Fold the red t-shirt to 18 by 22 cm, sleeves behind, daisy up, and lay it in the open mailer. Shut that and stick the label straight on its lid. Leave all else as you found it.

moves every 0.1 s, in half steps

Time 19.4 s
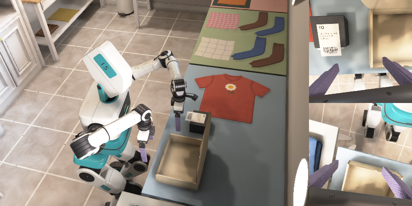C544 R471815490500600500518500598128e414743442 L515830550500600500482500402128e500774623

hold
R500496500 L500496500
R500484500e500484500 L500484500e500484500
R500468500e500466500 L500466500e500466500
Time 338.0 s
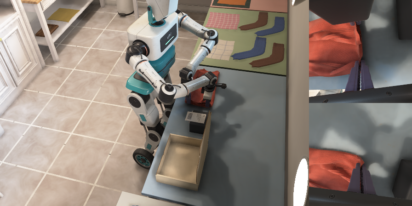C544 R562858608501599517471516406004e499781557 L533859618509599513471515405004e569770666

R503480510 L503480510
R505478512498500502500 L503478514498500500500
R505476514498500502500 L505474514
R505472518496500502500 L507472518498500500500
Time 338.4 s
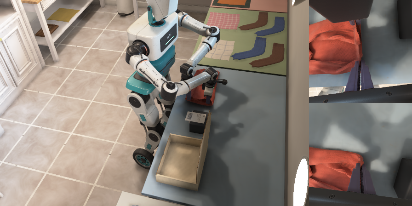C544 R562854611500599515471514405004e501779558 L533854621508599512471514405004e573767669

R505470522494500502500 L507470522496500502500
R508466528 L508468528496500502500
R510464531496500500500 L510466531496500502500
R512464535494500500500 L510464535496500502500
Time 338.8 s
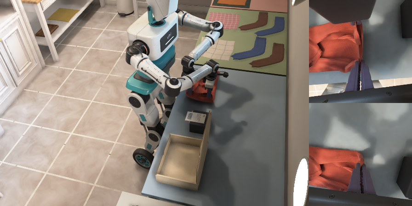C544 R564846617499599511471510405004e506775561 L536846627507599508471509405004e578762676

R513466541494500502500 L510466539496500502500
R515470543494500502500 L513470541496500502500
R513474541494500502500 L515474541496500502500
R512478539494500502500 L512478539496500502500
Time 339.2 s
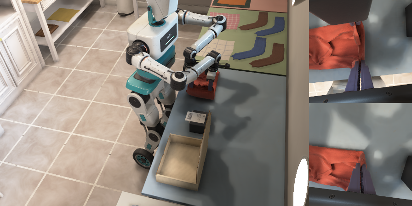C544 R567840625498600507471506405004e514771569 L538840635506600504471506405004e584758686

R512482539494500502500 L510482537494500502500
R512486539494500502500 L512486537494500502500
R512488537494500500500 L512488537496500500500
R512488535494500500500 L510490535496500500500
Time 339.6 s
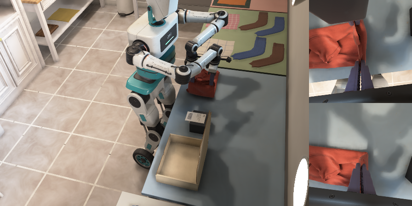C544 R570836635496600502471501404004e520769578 L541836645505600499471501404004e588756697

R510490533494500500500 L510490533496500502500
R510492533494500502500 L510492531496500502500
R510494529 L510494527496500502500
R510494527496500500500 L508496526496500502500
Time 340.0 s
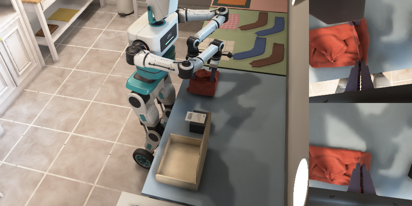C544 R572835642495600499470497405004e525767586 L543835651503600496471497404004e591755707

R508496526496500500500 L507496524496500500500
R505498522 L507496522
R505498518498500500500 L505498520498500502500
R507498516498500500500 L505500516498500502500
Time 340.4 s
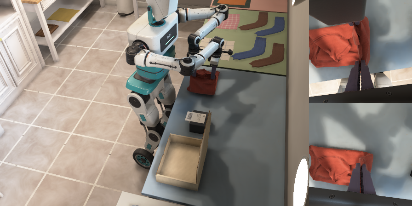C544 R573834646494600497471495405004e527766592 L544834655503600494471495404004e592755715

R505498516496500500500 L505500516
R505500516 L503500514498500500500
R505500512498500500500 L503498512
R502500506 L502500506498500500500
